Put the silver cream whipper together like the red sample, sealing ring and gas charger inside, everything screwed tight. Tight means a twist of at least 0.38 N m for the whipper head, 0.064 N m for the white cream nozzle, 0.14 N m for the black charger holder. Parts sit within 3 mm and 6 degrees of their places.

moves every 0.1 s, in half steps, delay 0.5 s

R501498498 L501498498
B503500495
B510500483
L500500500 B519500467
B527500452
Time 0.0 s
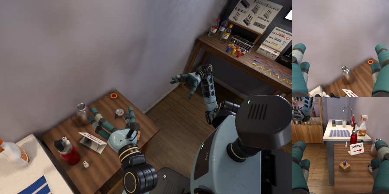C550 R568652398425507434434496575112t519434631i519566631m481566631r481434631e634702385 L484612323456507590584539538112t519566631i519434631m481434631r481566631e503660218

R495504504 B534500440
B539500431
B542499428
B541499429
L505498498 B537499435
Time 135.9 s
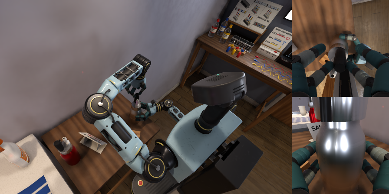C550 R508713392405508471471499596066t518459631i519542631m481542631r481458631e612711351 L505670399493600506582502558048t518532631i519468631m481480633r481518632e470615329

Ri498462490m498461491r498537490 L520500488503642499500e490528502
Ri498462490m498461490r498537490 L517500484501642498500e490528502
Ri498462490m498461490r498537490 L514500482501642498500e492526503
Ri498462490m498461491r498537490 L510502480501642498500e494524503
Ri498462490m498461491r498537490 L507500479501642498500
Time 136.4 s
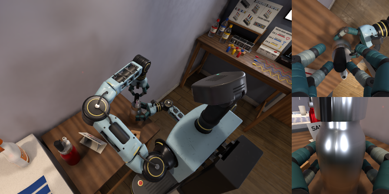C550 R508713392405508471471499596066t518459631i519542631m481542631r481458631e612710351 L509670400500600509597502475048t518532631i519468631m481480633r481518632e469619330

Ri498462490m498461491r498537490 L502500479500642500500
Ri498462490m498461491r498537490 L498500478500642500500
Ri498462490m498461491r498537490 L495500479500642500500e501516507
Ri498462490m498461491r498537490 L490502479500642500500e501516507
Ri498462490m498461491r498537490 L486500484500642500500e503512508
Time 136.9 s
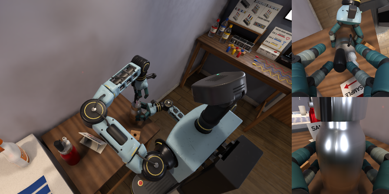C550 R508713392405508471471500596066t519459631i519542631m481542631r481458631e612710351 L512670397509600505531502405048t518532631i519468631m481480633r481518632e467625330

Ri498462490m498461491r498537490 L484500487500642500500e504510509
Ri498462490m498461491r498537490 L482500491500642500500e505500507
Ri498462490m498461491r498537490 L483500493500644500500e505490503
Ri498462490m498461491r498537490 L480500499500644500500e508476502
Ri498462490m498461491r498537490 L481500501500642500500e508476502
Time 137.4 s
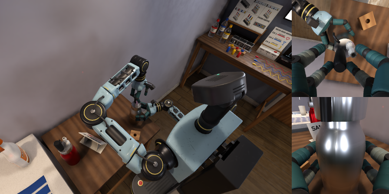C550 R508713392405508471471500596066t518459631i519542631m481542631r481458631e612711351 L511670392509600496436502423048t518532631i519468631m481480633r481518632e466629331

Ri498462490m498461491r498537490 L483500507500642500500e507484504
Ri498462490m498461491r498537490 L484500510500642500500e504498505
Ri498462490m498461491r498537490 L486500513500642500500e503504506
Ri498462490m498461491r498537490 L490500515502642501500e502508505
Ri498462490m498461491r498537490 L495500518502642501500e502508505
